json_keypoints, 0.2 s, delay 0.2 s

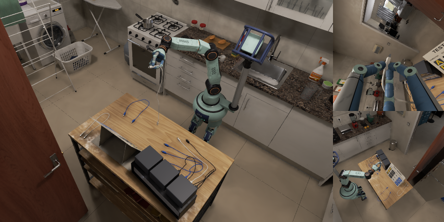R 552 -195 685, 93 35 -14, -15 0 -99, 3, tips 0 -15 146, 6 3 146, -3 5 143. Base. Camera 1499 601 1574, -57 -40 -72, -62 78 6
{"arm": {"points": [440.5, -237.0, 701.5, 553.3, -194.9, 695.7, 549.9, -194.8, 673.4], "thumb": [0.0, -15.1, 146.0], "index": [5.9, 3.1, 146.1], "middle": [-3.5, 5.1, 142.6]}, "base": [0.0, 0.0, 0.000]}

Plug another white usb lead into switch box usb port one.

{"arm": {"points": [429.2, -237.8, 698.2, 539.9, -190.5, 703.7, 537.9, -188.9, 680.5], "thumb": [0.0, 0.9, 137.8], "index": [-15.1, -8.0, 131.0], "middle": [9.6, -5.0, 133.5]}, "base": [0.2, 0.0, 0.000]}
